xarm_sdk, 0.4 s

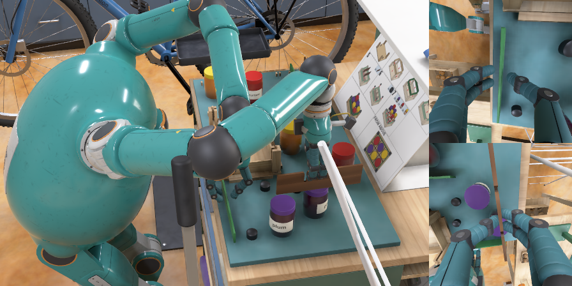R 489 -299 1058, 0 -12 -99, 1 -99 12, 0, tips 0 -8 145, 12 7 146, -12 8 146. L 308 -206 938, -11 0 -99, 99 0 -11, 18, tips 0 18 145, 12 -16 147, -12 -18 146. Base. Camera 177 -1278 1935, 8 78 -62, 99 -13 -4
right.set_servo_cartesian([489.4, -299.0, 1058.2, 172.8, 0.0, 0.5])
right.set_gripper_position(0)
right.move_thumb(0.0, -8.3, 145.3)
right.move_index(11.5, 6.5, 146.4)
right.move_middle(-11.5, 8.2, 146.3)
left.set_servo_cartesian([307.9, -206.4, 938.3, -173.8, 0.0, 90.2])
left.set_gripper_position(123)
left.move_thumb(0.0, 18.4, 145.2)
left.move_index(11.5, -16.4, 146.7)
left.move_middle(-11.5, -17.6, 146.1)
base.move(0.0, 0.0, 0.0)

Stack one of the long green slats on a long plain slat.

right.set_servo_cartesian([489.3, -298.9, 1058.4, 172.8, 0.0, 0.5])
right.move_thumb(0.0, 16.9, 131.1)
right.move_index(11.5, -19.2, 130.6)
right.move_middle(-11.5, -12.3, 135.8)
left.set_servo_cartesian([307.8, -206.5, 926.8, -173.9, 0.0, 90.1])
left.set_gripper_position(38)
left.move_thumb(0.0, 11.8, 145.2)
left.move_index(11.5, -8.4, 146.7)
left.move_middle(-11.5, -11.1, 146.1)
base.move(-0.1, 0.2, 0.0)
